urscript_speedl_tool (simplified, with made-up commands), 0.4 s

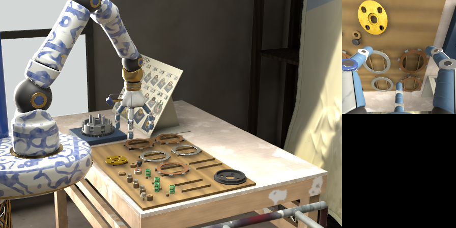R -133 606 1844, 0 100 1, 5 -1 100, 125, tips 0 -71 147, 62 35 147, -61 35 147. Base. Camera 708, 0 29 96, 100 -1 0

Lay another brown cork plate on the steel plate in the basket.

speedl(in_tool([-0.150, -0.169, 0.030, 0.00, 0.00, 0.03]), a=5)
rq_move(30)
set_thumb([0.000, 0.000, 0.000])
set_index([0.000, 0.000, 0.000])
set_middle([0.000, 0.000, 0.000])
set_base([0.000, 0.000, 0.000])
